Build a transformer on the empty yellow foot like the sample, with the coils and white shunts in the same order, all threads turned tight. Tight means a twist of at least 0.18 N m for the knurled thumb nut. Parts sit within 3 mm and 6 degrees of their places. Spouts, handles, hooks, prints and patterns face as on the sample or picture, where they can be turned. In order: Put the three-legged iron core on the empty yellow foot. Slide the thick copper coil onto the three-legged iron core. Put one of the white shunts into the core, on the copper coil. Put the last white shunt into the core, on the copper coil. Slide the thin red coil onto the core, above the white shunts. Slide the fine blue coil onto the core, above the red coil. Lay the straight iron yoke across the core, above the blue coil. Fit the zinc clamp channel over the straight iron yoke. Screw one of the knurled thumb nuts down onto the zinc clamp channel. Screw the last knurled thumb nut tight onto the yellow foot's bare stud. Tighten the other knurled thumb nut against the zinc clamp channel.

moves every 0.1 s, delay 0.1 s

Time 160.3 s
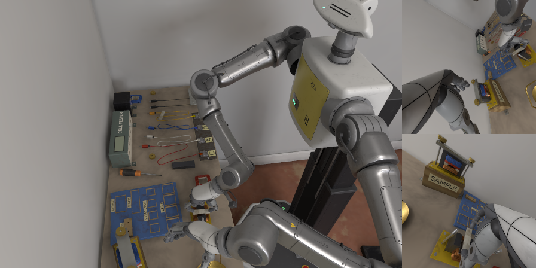C545 R501754396500600500400500503033t514517626i517584627m507548568r488546560e504667474 L492694329456587476561509421104t509510633i525388635m506387635r489387631e610669300

R501500501t499508499
Rt499509499
R501500502t499509498
Rt499509498
Rt499508498
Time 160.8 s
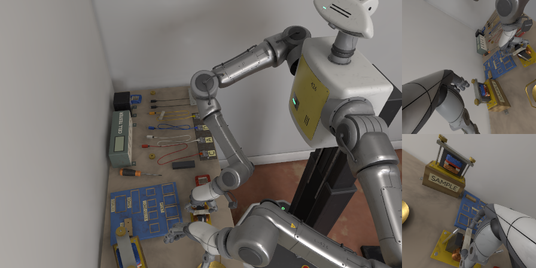C545 R501755396500600500400500503033t514517626i517584627m507548568r488546560e504667474 L492694329456587476561509421104t509510633i525388635m506387635r489387631e610669300

Rt499508499
Rt499508499
Rt499509499
Rt499509498
Rt499509498
Rt499508498
R501498502t499508499
Rt499508499
Rt499509499
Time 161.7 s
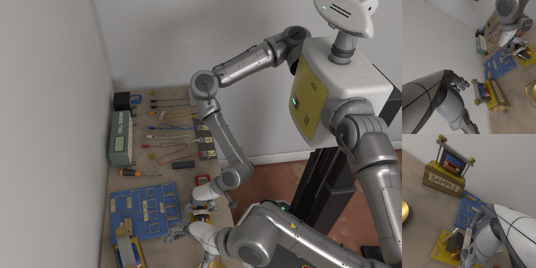C545 R501755396500600500400500503033t514517626i517584627m507548568r488546560e504667474 L492694329456587476561509421104t509510633i525388635m506387635r489387631e610669300

Rt499509499
Rt499509499
Rt499508498
R500499503496499499500t499508498
R499500504488497498500t499508498
R498500505487496497500t499509499
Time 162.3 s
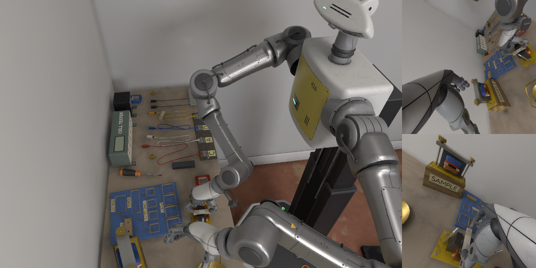C545 R500755396502600493400502501034t514516626i517584627m507548568r488546560e503668479 L492694328456587476561509421104t509510633i525388635m506387635r489387631e610669300

R499501504492498498500t499509499
Rt499509499
R501501500t499508498
Rt499508498
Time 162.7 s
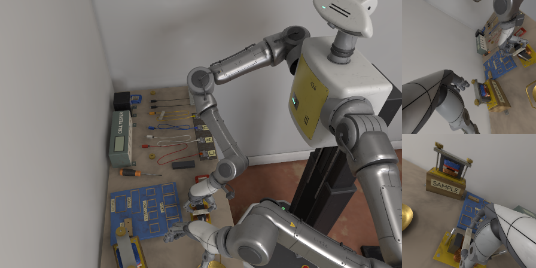C545 R500755397504599486400504499033t514517626i517584627m507548568r488546560e502670483 L492694329456587476561509421104t509510633i525388635m506387635r489387631e610669300

R501500501t499508498
R501501502t499509499e500497499
R501503503t499509499
R501504502t499509499
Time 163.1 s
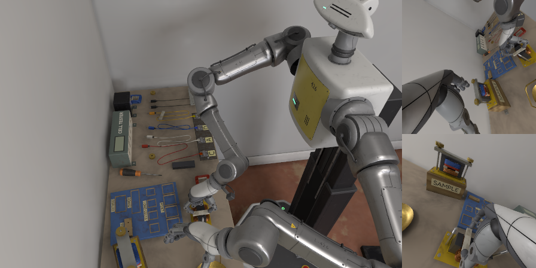C545 R500756397504599486400503499034t514517626i517584627m507548568r488546560e502669483 L492694329456587476561509421104t509510633i525388635m506387635r489387631e610669300

R501505501t499508499
R501506501t499509499
R501506502t499509498
R501498502t499509498
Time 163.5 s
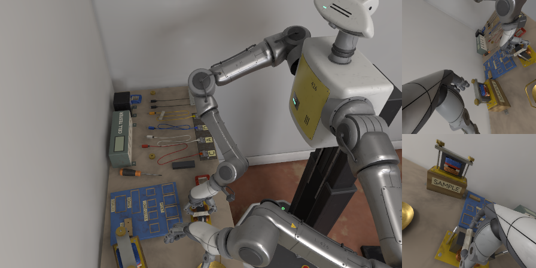C545 R500758396503599486400503499034t514516626i517584627m507548568r488546560e503671482 L492694328456587476561509421104t509510633i525388635m506387635r489387631e610669300

R500496503t499509498
Rt499509498
Rt499509499
Rt499509499
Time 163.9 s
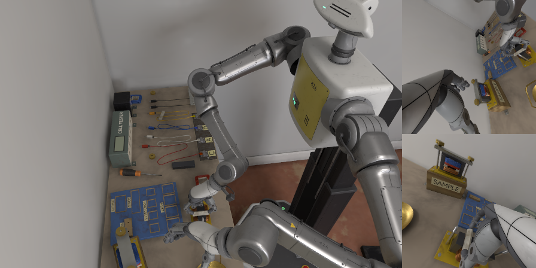C545 R500758397504599486400503499034t514516626i517584627m507548568r488546560e502671483 L492694329456587476561509421104t509510633i525388635m506387635r489387631e610669300

Rt499509499
R501499502t499509499
R501496502t499509498
R501492502t499509498
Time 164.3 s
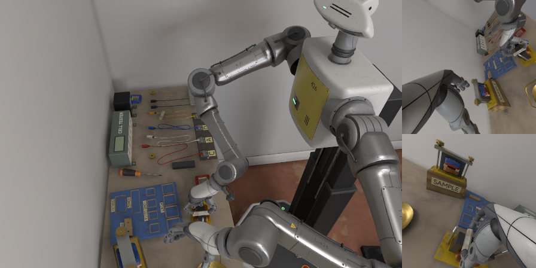C545 R500757397504599486400503499033t514517626i517584627m507548568r488546560e502670483 L492694329456587476561509421104t509510633i525388635m506387635r489387631e610669300

R501492501t499509498i501492498
R501495501t499508499
R501497501t499508499
Rt499508499
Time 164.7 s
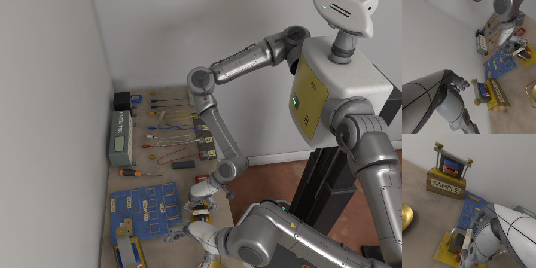C545 R500755397504599486400503499034t514516626i517584627m507548568r488546560e502669483 L492694329456587476561509421104t509510633i525388635m506387635r489387631e610669300

Rt499509498
Rt499509498
Rt499509498
Rt499509498
Rt499509499
Rt499509499
Rt499509499
Rt499509498
R503499500505498501500t499509498
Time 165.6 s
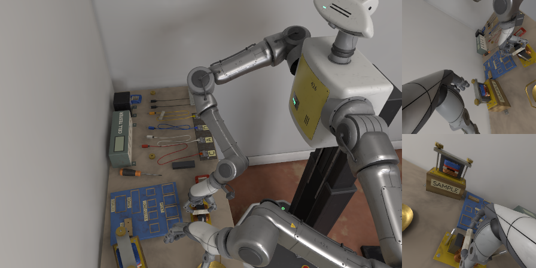C545 R500755397504599486400503499033t514517626i517584627m507548568r488546560e502669483 L492694329456587476561509421104t509510633i525388635m506387635r489387631e610669300

R504499498510495501500t499509498
R504500498509495501500t499509499
R502500499t499509499
R501500501t499509499
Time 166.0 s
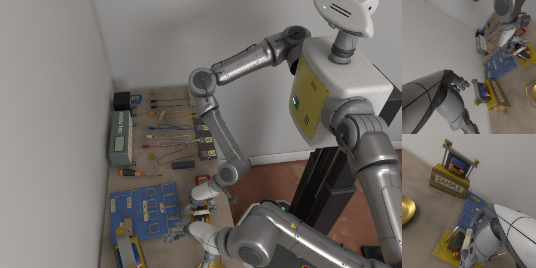C545 R501756396503600497400503494033t514517626i517584627m507548568r488546560e503667478 L492694328456587476561509421104t509510633i525388635m506387635r489387631e610669300

R501500502t499509498
R501500502t499509498
R501500501t499509498
R501502501t499508498
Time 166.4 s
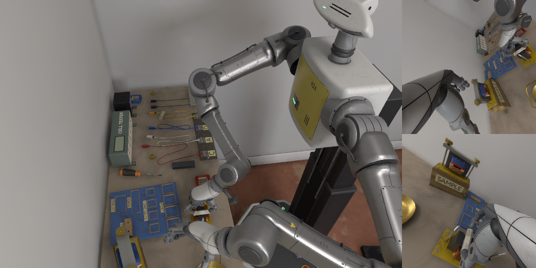C545 R501756396503600497400503494033t514517626i517584627m507548568r488546560e503668478 L492694329456587476561509421104t509510633i525388635m506387635r489387631e610669300

R501504501t499509498e502502496
R501505501t499509499e502502496
R501504501t499509499e502503497
R501504502t499509499e502504497
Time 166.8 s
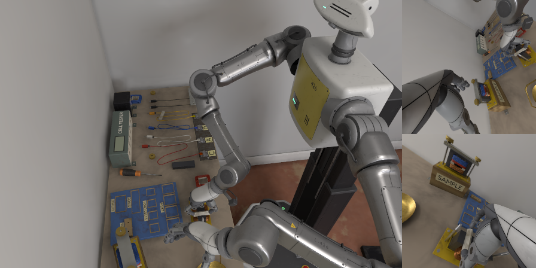C545 R501758396503600497400503494033t514517626i517584627m507548568r488546560e504669477 L492694329456587476561509421104t509510633i525388635m506387635r489387631e610669300

R501504502t499509498
R501505501t499509498
R501505501t499509498
R501505502t499509499
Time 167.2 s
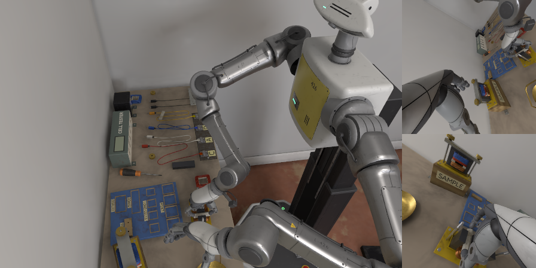C545 R501761396503600497400503494033t514517626i517584627m507548568r488546560e504670477 L492694329456587476561509421104t509510633i525388635m506387635r489387631e610669300

R500505502t499509499
R501505501t500509499
R501504501t500509498
R501504501t500509498
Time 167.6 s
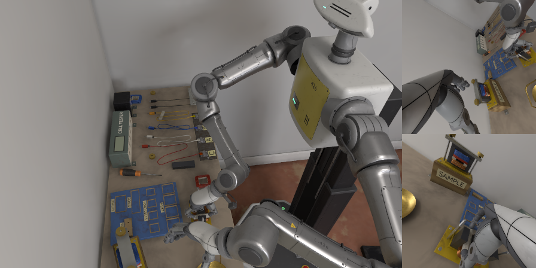C545 R501763396503600497400503494033t514517626i517584627m507548568r488546560e505672477 L492694329456587476561509421104t509510633i525388635m506387635r489387631e610669300

R501504501t500509498
R501505501t500508499
R501505501t500509498
R501498501t500509499
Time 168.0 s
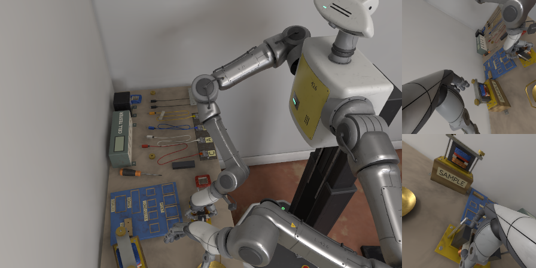C545 R501766396503600497400502494034t514516626i517584626m507548568r488546560e505674477 L492694329456587476561509421104t509510633i525388635m506387635r489387631e610669300

Rt500509498
R501496501t500509498
Rt500509498
Rt500509499
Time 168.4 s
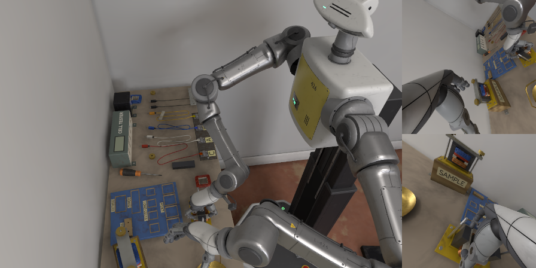C545 R501765396503600497400503494034t514517626i517584627m507548568r488546560e505673477 L492694329456587476561509421104t509510633i525388635m506387635r489387631e610669300

Rt500509499
R501496501t500509499
R501492501t500509498
R501488501t500509498
R501484501t500509498
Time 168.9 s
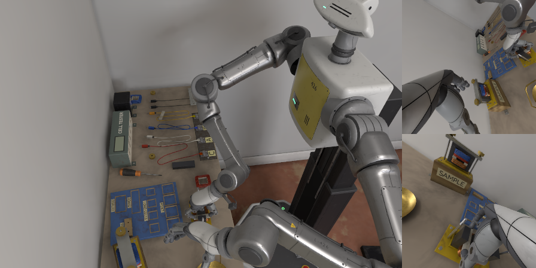C545 R501763396503600497400503494034t514517626i517584627m507548568r488546560e504672478 L492694329456587476561509421104t509510633i525388635m506387635r489387631e610669300

R501483501t500509499
R500484501t500509499
R501487501t500509499e498491498
R501491502t500504499i500497499e499493497
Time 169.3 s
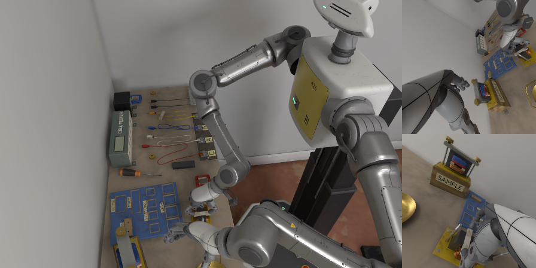C545 R501756396503600497400503494023t515523625i518577625m507548568r488546560e503668478 L492694329456587476561509421104t509510633i525388635m506387635r489387631e610669300

Rt500506495i500494496e500496497
Rt499494498i500495499m500499513r501497511
Rt499496499i500495500
R501499501t500499500i500497501
